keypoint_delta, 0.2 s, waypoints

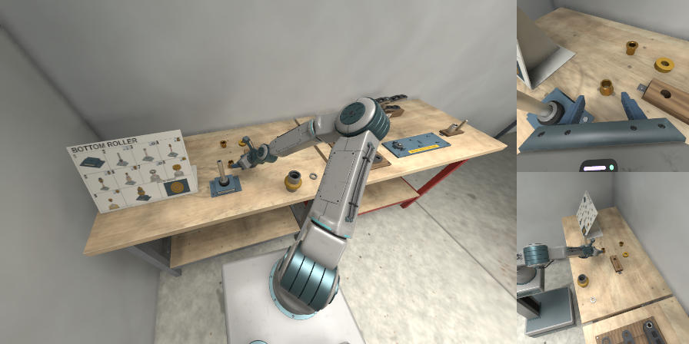R -103 620 614, -63 64 43, 57 0 82, 67. Base. Camera 700, 0 75 66, 100 0 0

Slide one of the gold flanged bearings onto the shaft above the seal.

R483500530499500487489500493 B500500500
